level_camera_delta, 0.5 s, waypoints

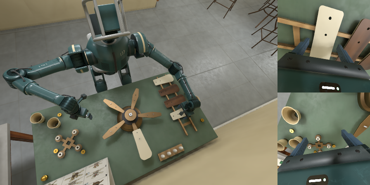R -271 828 214, 0 100 0, 98 0 -21, 110. L 463 984 303, 0 100 1, -38 -1 93, 90. Base. Camera 1024, 10 90 43, 99 -11 0

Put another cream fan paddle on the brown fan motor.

R500500500 L500517499500500500500 B500500500
